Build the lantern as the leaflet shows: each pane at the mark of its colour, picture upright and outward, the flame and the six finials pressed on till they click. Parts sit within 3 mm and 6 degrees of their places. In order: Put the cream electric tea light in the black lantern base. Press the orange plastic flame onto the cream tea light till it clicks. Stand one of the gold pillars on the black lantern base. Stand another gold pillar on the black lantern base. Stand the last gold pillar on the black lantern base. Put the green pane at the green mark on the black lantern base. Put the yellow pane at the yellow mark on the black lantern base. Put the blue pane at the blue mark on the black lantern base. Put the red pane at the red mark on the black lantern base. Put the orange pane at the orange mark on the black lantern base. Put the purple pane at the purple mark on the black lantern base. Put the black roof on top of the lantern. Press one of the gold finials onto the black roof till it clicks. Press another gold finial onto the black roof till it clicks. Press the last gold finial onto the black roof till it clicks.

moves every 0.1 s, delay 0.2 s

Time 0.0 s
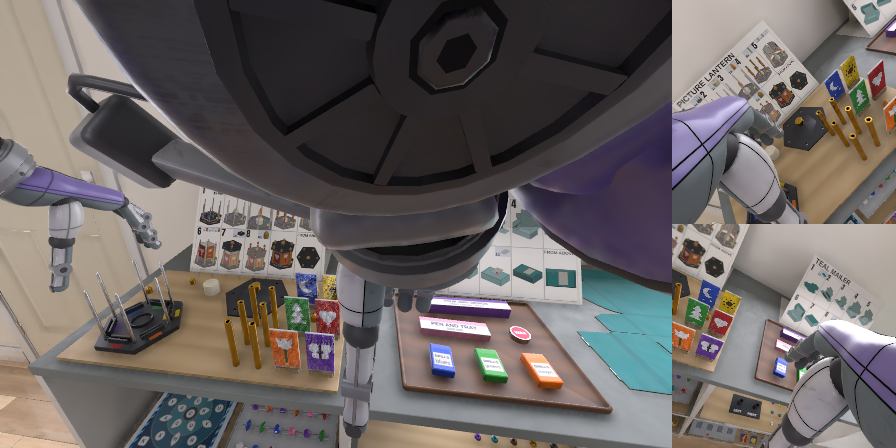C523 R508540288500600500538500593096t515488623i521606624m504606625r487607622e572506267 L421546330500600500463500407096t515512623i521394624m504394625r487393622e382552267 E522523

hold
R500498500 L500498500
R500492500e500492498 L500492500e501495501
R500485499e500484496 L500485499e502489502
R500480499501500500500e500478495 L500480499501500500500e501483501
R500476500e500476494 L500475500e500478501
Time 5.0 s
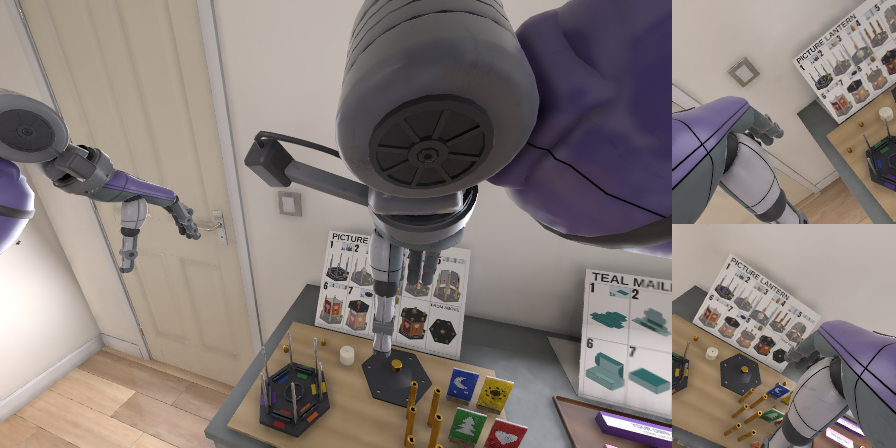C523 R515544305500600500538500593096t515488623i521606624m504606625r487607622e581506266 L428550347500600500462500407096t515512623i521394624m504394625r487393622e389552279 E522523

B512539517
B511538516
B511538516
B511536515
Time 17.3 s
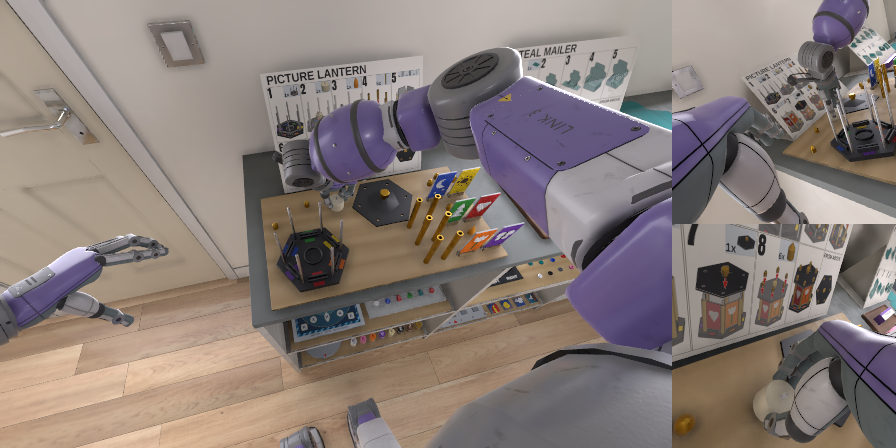C555 R500627364500600500572500569030t515524624i524569625m506569625r490541557e543539325 L421599292538588527466540415096t515512623i521394624m504394625r487393622e416590195 E479555

R500448499
R497453492
R494461483
R489471470
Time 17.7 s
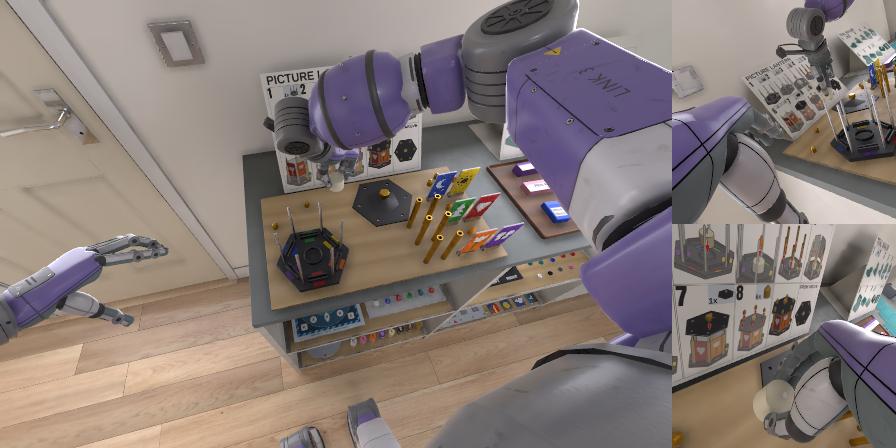C555 R500605363500600500572500569030t516524624i524570625m506569625r490543556e548526326 L421599293538588527466541415096t515512623i521394624m504394625r487393622e416590195 E479555

R484481459
R482487453e485490500
R481489451e476480499
R482492451e472479497
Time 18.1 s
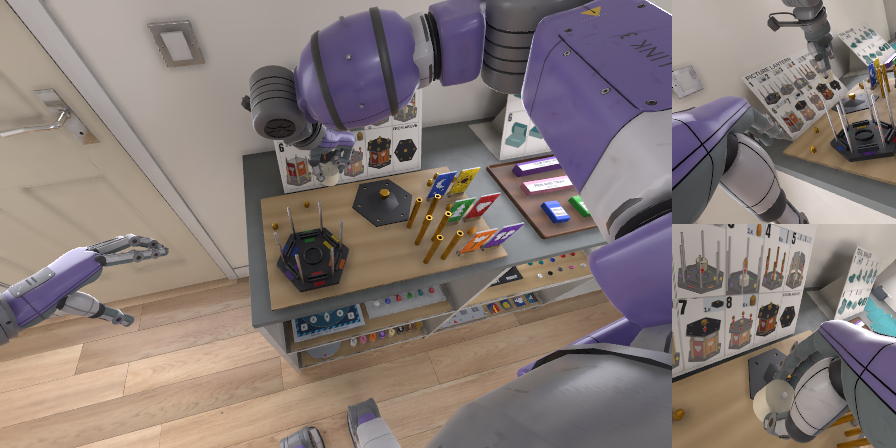C555 R494594349500600500572500569030t516524624i524570625m506569625r490543556e545521326 L421599292538588527466540415096t515512623i521394624m504394625r487393622e416590195 E479555

R484497456e471484496
R488511469499501500500e474493496
R493526481e479508498
R497535492
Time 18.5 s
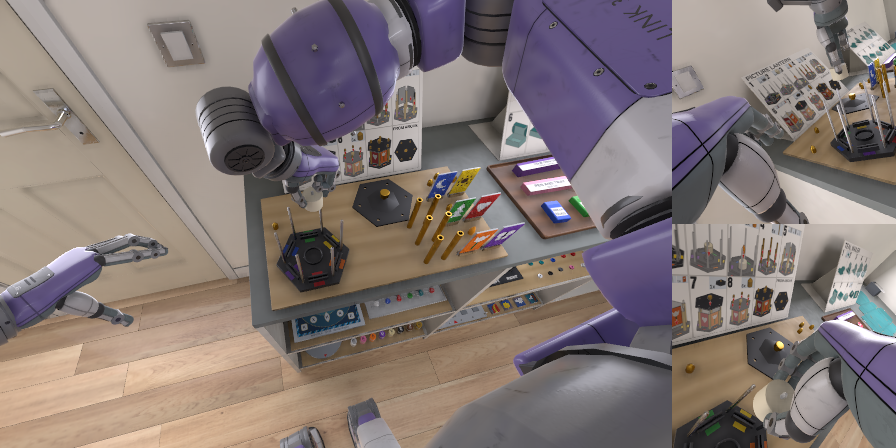C555 R487591329500600500572500569030t516524624i524570625m506569625r490543556e534514324 L422599292538588527466540415096t515512623i521394624m504394625r487393622e416590195 E479555

R499542498
R500545499
R500542500e494532499
R500536500e497530498
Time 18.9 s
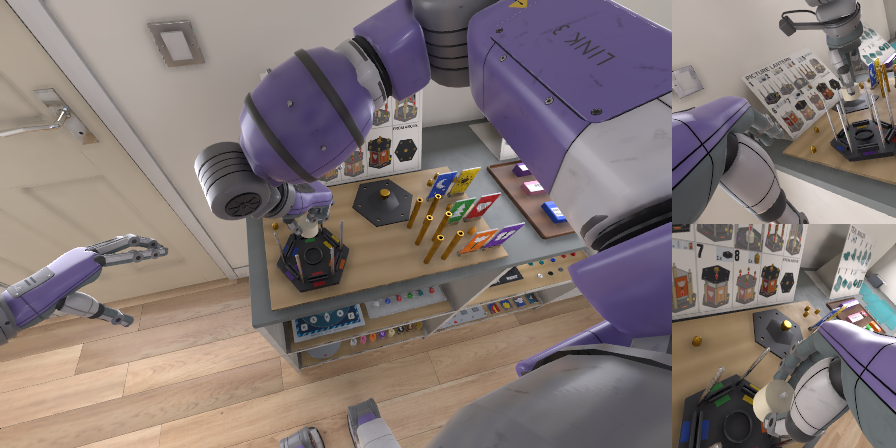C555 R486605326500600500573500568030t516524624i524570625m506569625r490543556e529521324 L421599292538588527466540415096t515512623i521394624m504394625r487393622e416590195 E479555

R500527499e500526497
R500520500e503523497
R500516500e502517498
R500509500
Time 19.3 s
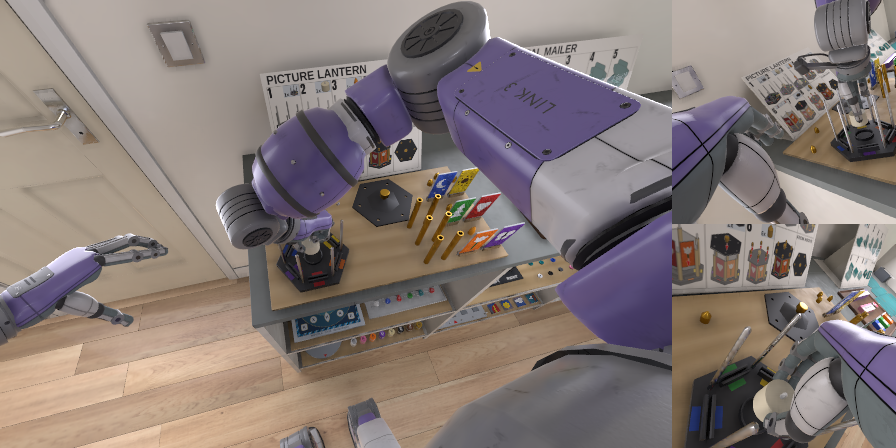C555 R486622326500600499573500569030t516524624i524570625m506569625r490543556e528537323 L421599293538588527466540415096t515512623i521394624m504394625r487393622e416590195 E479555

hold
hold
hold
R501501499
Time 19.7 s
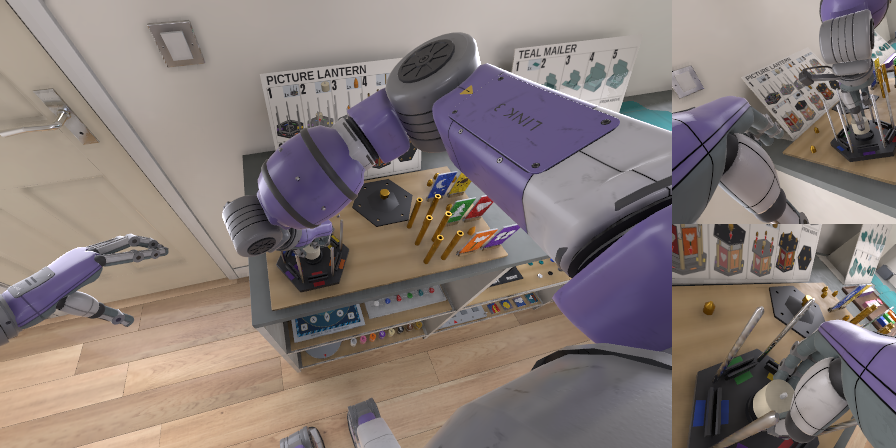C555 R486626326500600500573500569030t516524624i524570625m506569625r490543556e528538323 L421599292538588527466540415096t515512623i521394624m504394625r487393622e416590195 E479555

R501503499500500499500
R501505499
R500505499499500499500
R500506500
R500507501
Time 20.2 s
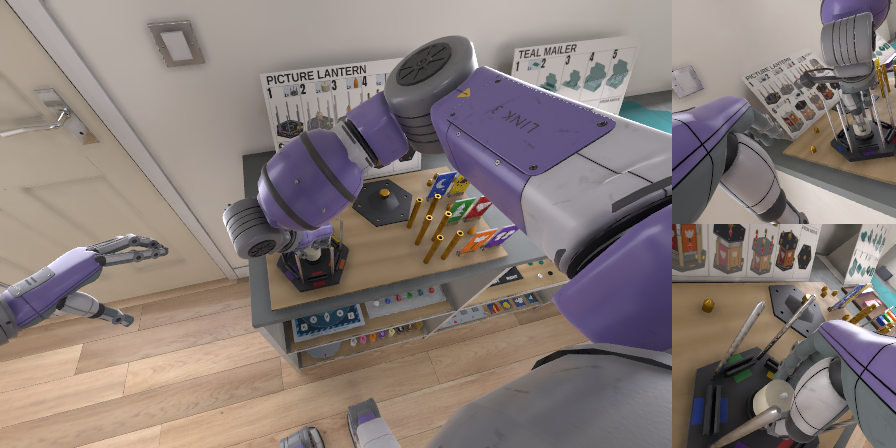C555 R486627325501600499573500569030t516524624i524570625m506569625r490543556e528539323 L421599292538588527466540415096t515512623i521394624m504394625r487393622e416590195 E479555

R500506500
R500504500
R500502500
hold
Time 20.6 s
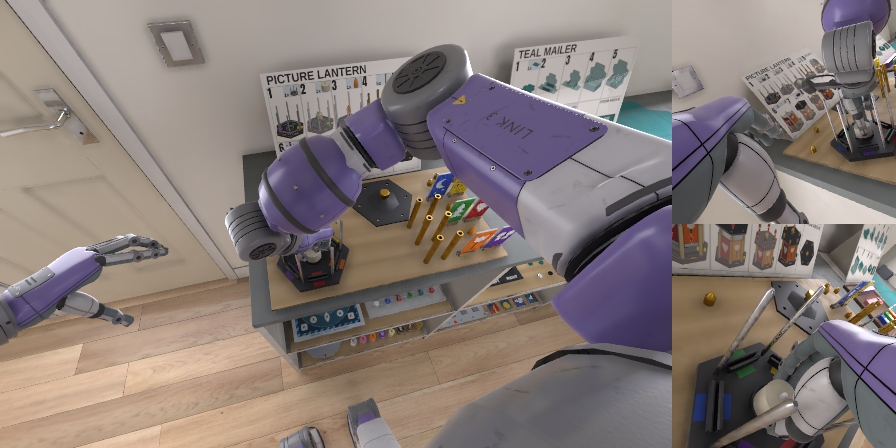C555 R486630325501600499573500568030t516524624i524570625m506569625r490543556e527541322 L421599292538588527466540415096t515512623i521394624m504394625r487393622e416590195 E479555

hold
Rt500514497i499493499m500493498
Rt500505499i500498499m500497499
Rt500499500i500501500m500501500
Rt500499500i500501500m500501500
Rt500498500i500502500m500502500
Rt500498500i500502500m500502500
Rt500494500i500506500m500506500r500499502
Rt500494500i500506500m500507500r500499505
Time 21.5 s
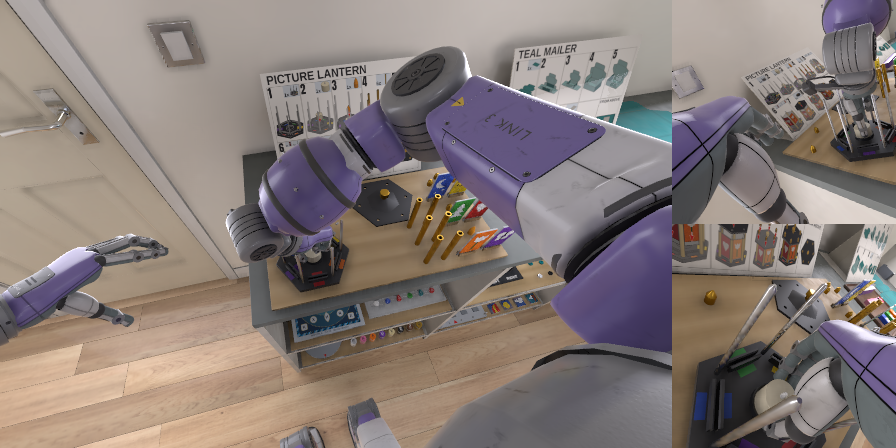C555 R486630325501600499573500569036t515521624i524572625m506572625r490543556e527541322 L421599292538588527466540415096t515512623i521394624m504394625r487393622e416590195 E479555

Rr500499505
Rr500499505
Rr500499505
R500499500r500499504
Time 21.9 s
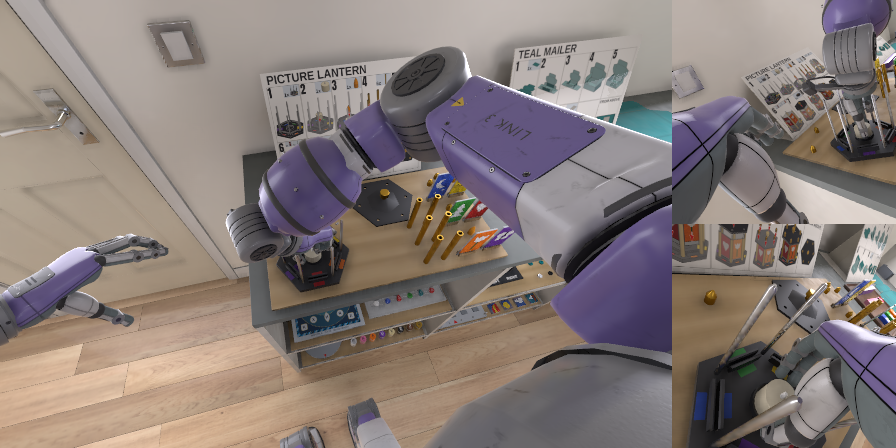C555 R486630325501600499573500569048t515516624i524578625m506578626r490542561e527541322 L421599292538588527466540415096t515512623i521394624m504394625r487393622e416590195 E479555

Rr500499503
R500499500
R500497500
R500491500
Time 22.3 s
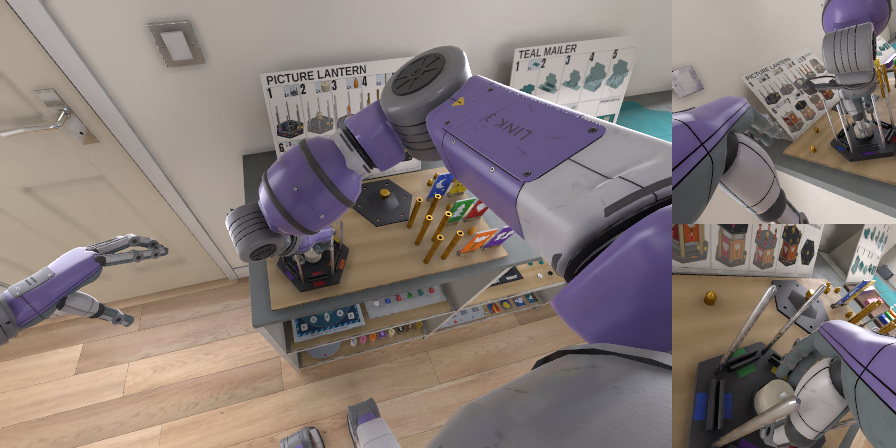C555 R486630325501600499573500569048t515515624i524578625m506578626r490541565e527541322 L421599292538588527466540415096t515512623i521394624m504394625r487393622e416590195 E479555

R500483500
R500468500
R501456500
R501449500
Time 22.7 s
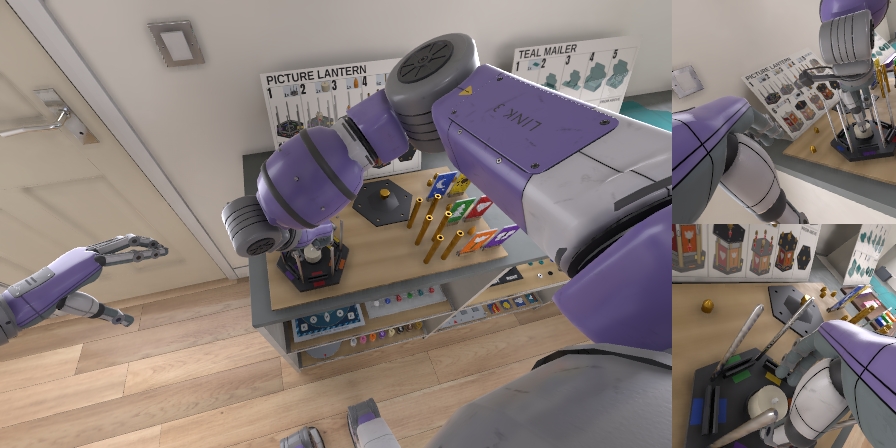C555 R486624325501600499573500569048t515515624i524578625m506578626r490541566e528539323 L421599292538588527466540415096t515512623i521394624m504394625r487393622e416590195 E479555

R504450501500501500500
R515463503500503500500e515466502
R528476505500504499500e523470502
R542490508500506499500e536483502
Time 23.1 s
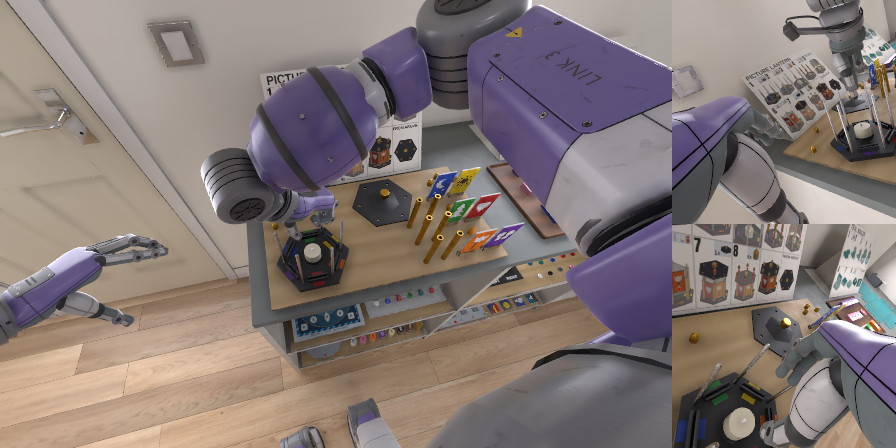C555 R489601326500600499574500567048t515515624i524578625m506578626r490541566e535522325 L421599293538588527466541415096t515512623i521394624m504394625r487393622e416590195 E479555

R550501510499508500500e545495501
R554504510500508500500e550498498
R555504510500508500500e552501494
R553504510500509500500e552504490
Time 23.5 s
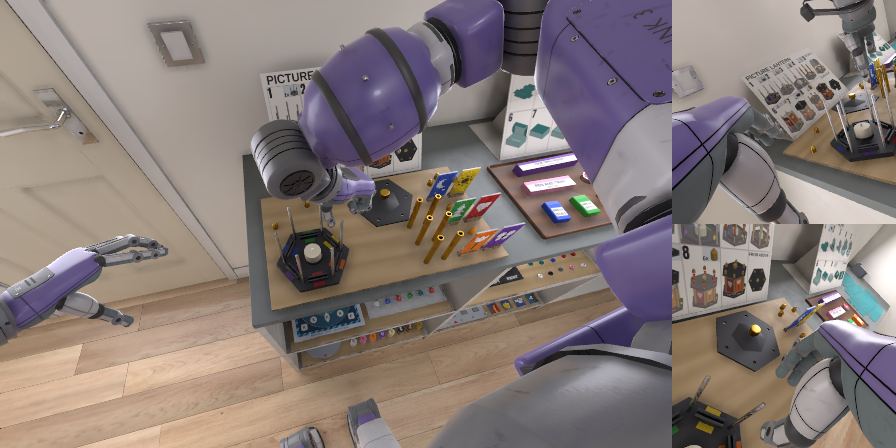C555 R507599329500600499580500560048t515515624i524578625m506578626r490541566e548517325 L422599292538588527466540415096t515512623i521394624m504394625r487393622e416590195 E479555

R553505510500509499500
R553504510500508499500
R554504510500508500500
R555505510501508500500
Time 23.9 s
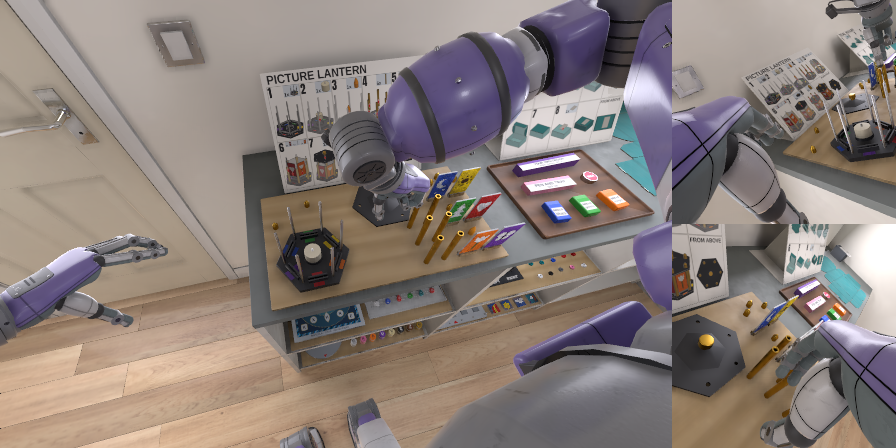C555 R534601334500600499588500548048t515515624i524578625m506578626r490541566e576518319 L422599292538588527466541415096t515512623i521394624m504394625r487393622e416590195 E479555

R554505510501508500500
R553504510500508500500e542514468
R553504510500508499500e538515467
R555505510501509499500e534513466
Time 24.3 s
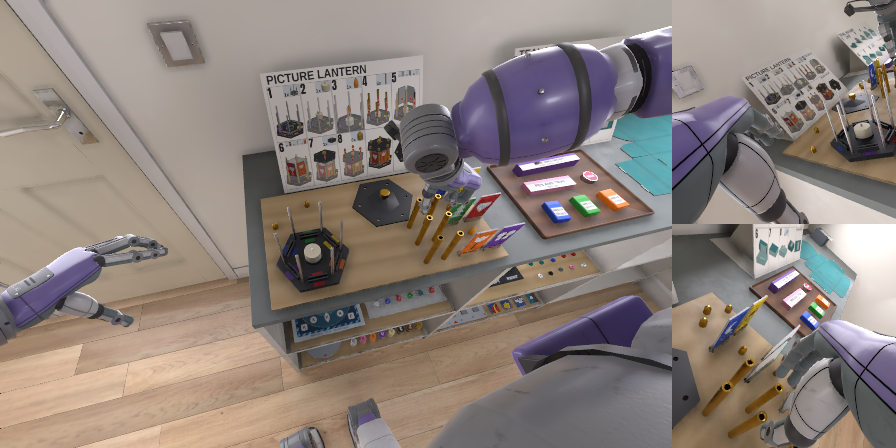C555 R557603339499600499593501537048t515515624i524578625m506578626r490541566e597522306 L421599292538588527466541415096t515512623i521394624m504394625r487393622e416590195 E479555

R551506509501508500500
R544512508501507500500
R534519506501505499500
R519530504
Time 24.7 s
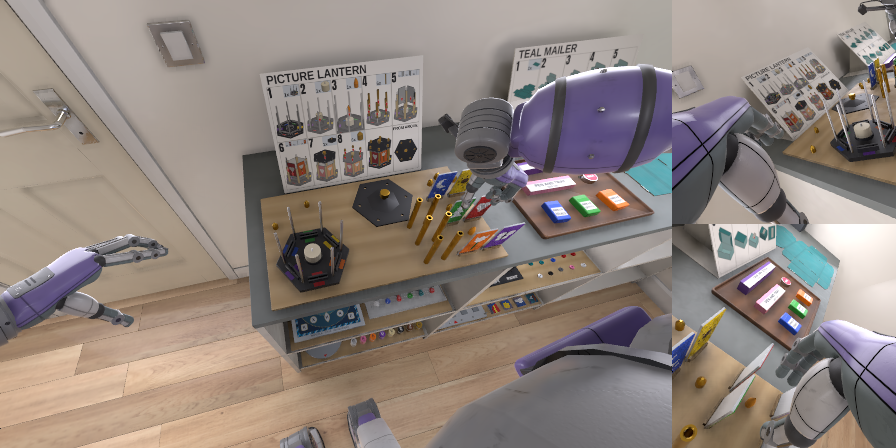C555 R579607343499600500597501526048t515515624i524578625m506579626r490541566e608526294 L421599292538588527466541415096t515512623i521394624m504394625r487393622e416590195 E479555

R507538502
R501536500500501500500
R500528500
R500521500
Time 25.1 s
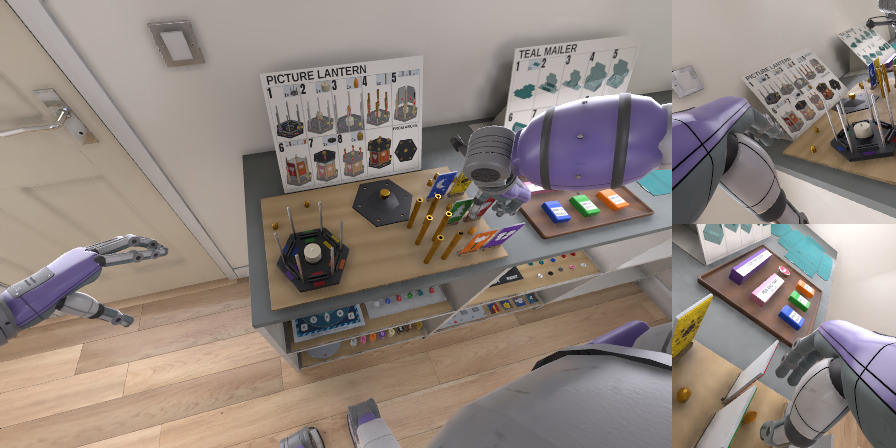C555 R585619344500600499597500524048t515515624i524578625m506579626r490541566e607529296 L421599292538588527466540415096t515512623i521394624m504394625r487393622e416590195 E479555

R500515500
R500508500
hold
hold
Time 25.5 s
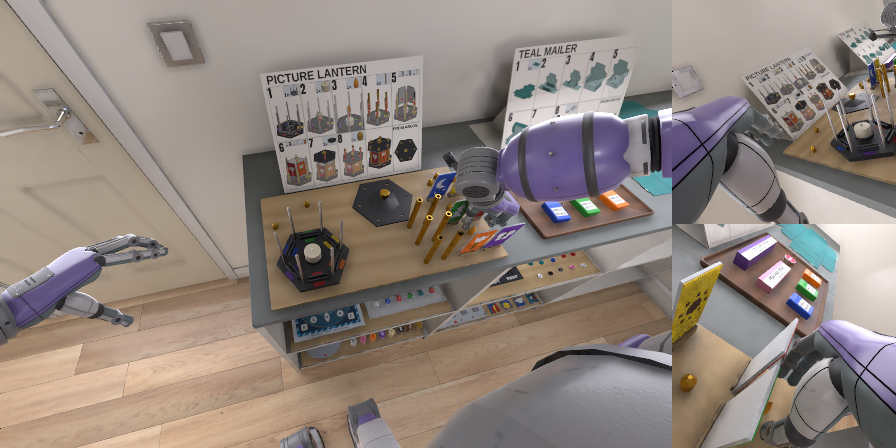C555 R585628344500600499597500523048t515515624i524578625m506579626r490541566e603532300 L421599292538588527466540415096t515512623i521394624m504394625r487393622e416590195 E479555

R499510500t500503500i500497500m500497500e498507501
R499519500t500509500i500492500m500491500e495513503
R500518500t500505500i500494500m500494500e495511503
R500513501t500506499i499498500m500497499
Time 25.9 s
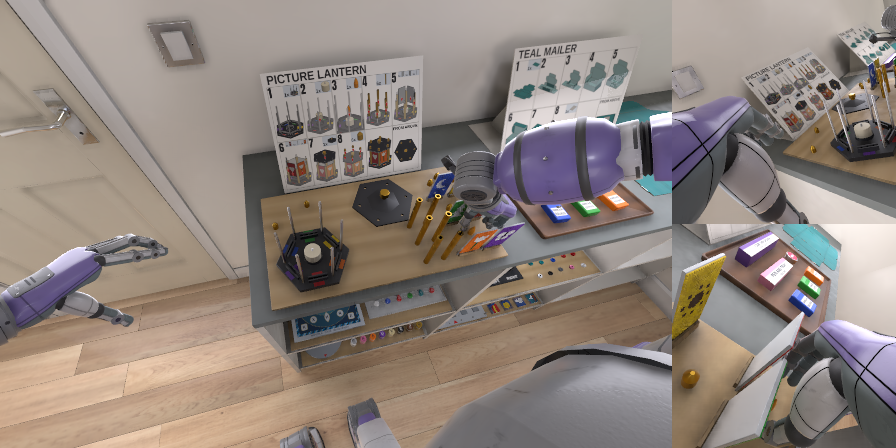C555 R585633344500600499597500523042t515518625i524575625m506575626r490541566e602535301 L421599292538588527466540415096t515512623i521394624m504394625r487393622e416590195 E479555

R500507500t499501500i500499500m500498500
Rt499503500i500496500m500495500
Rt500503500
Rt500504500i500495500
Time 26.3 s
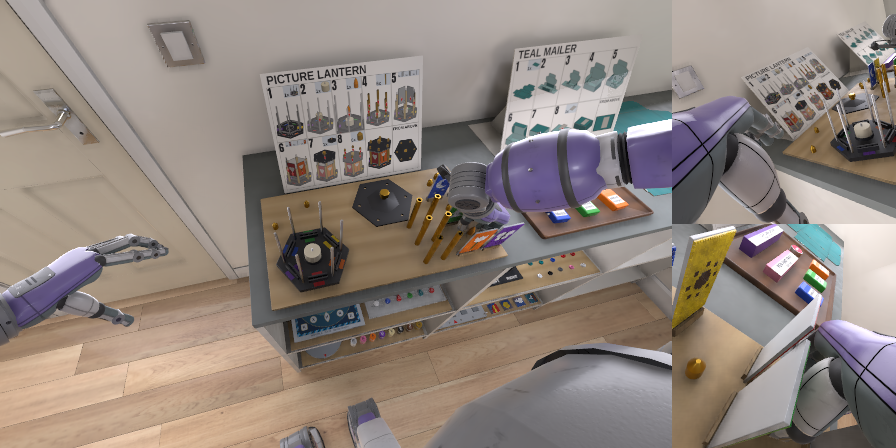C555 R585636344500600500597500523034t515523624i524572625m506571625r490541566e600537302 L421599293538588527466540415096t515512623i521394624m504394625r487393622e416590195 E479555

Rt500505499i500498500m500498499
Rt500501500m500498500
Rt500503500i500495500m500495500
hold
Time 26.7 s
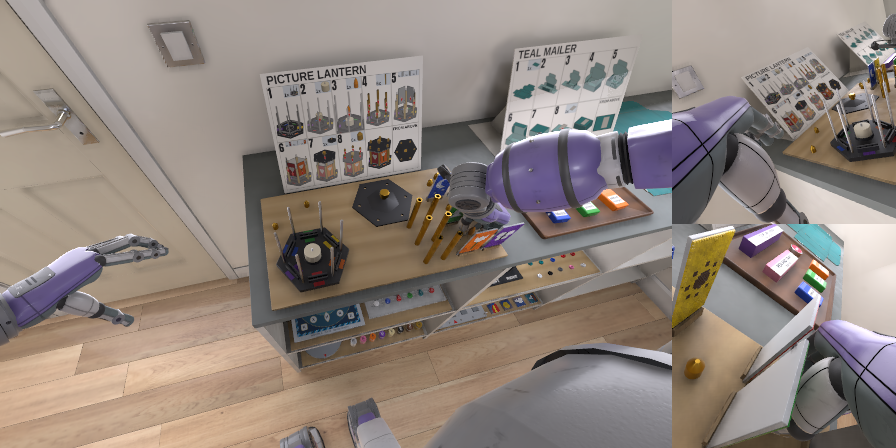C555 R585636344500600500597500523024t515528624i524567625m506566625r490541566e600537302 L421599293538588527466540415096t515512623i521394624m504394625r487393622e416590195 E479555

Rt500503500i500495500m500495500
Rt500504500i500495500m500495500
Ri500495500m500495500
Rt500503500i500495500m500495500
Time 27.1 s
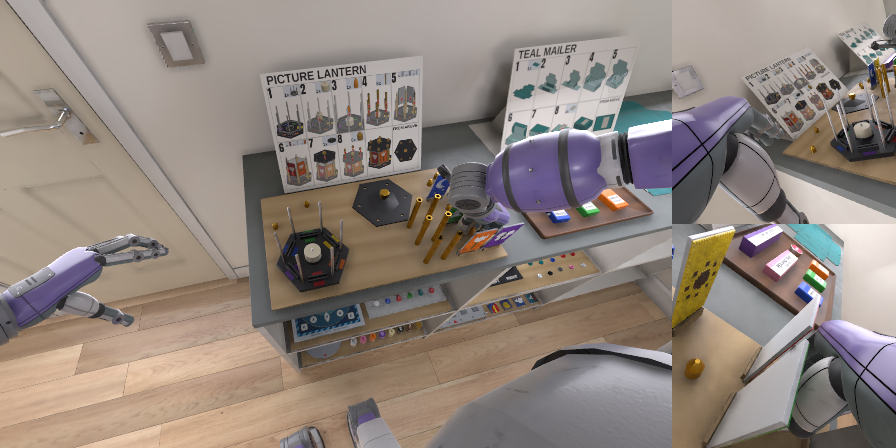C555 R585636344500600500597500523015t515530624i524561625m506560625r490541566e600537302 L421599293538588527466540415096t515512623i521394624m504394625r487393622e416590195 E479555

Rt500504500i500495500m500495500
Ri500495500m500495500
Rt500501500i500499500m500499500
Rt500506498i499497498m500497498
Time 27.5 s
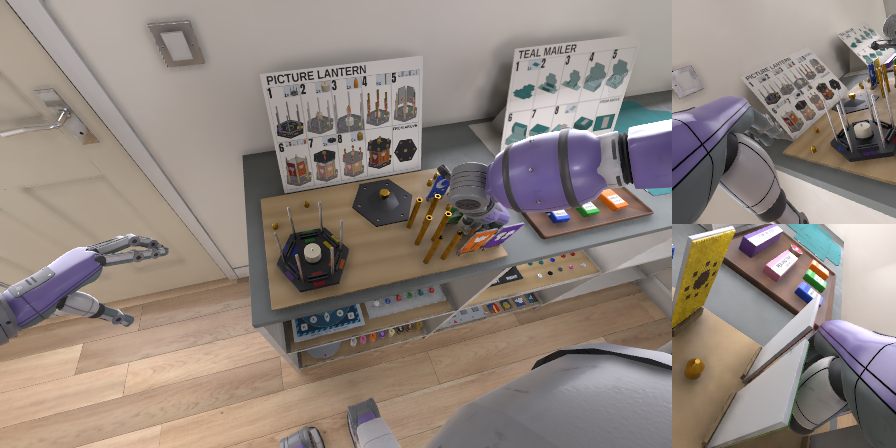C555 R585636344500600500597500523008t515533625i524556626m506555626r490541566e601537302 L421599293538588527466540415096t515512623i521394624m504394625r487393622e416590195 E479555

Rt501512496i498495498m499495497r500500497
Rt501516495i498493497m499493496
Rr500500497
Ri498491497m500493497r500500497
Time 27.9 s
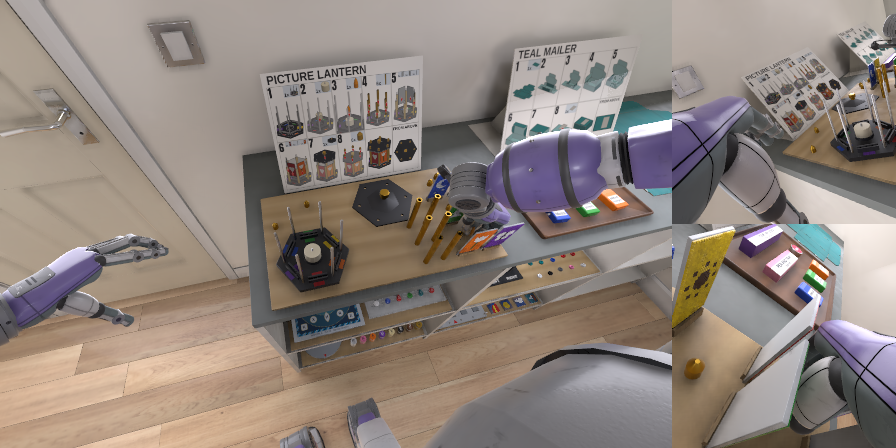C555 R585636344500600500597500523006t515535624i524556626m506554625r490541563e601537302 L421599293538588527466540415096t515512623i521394624m504394625r487393622e416590195 E479555

hold
Rr500500497
R500499500r500501497
R500493500
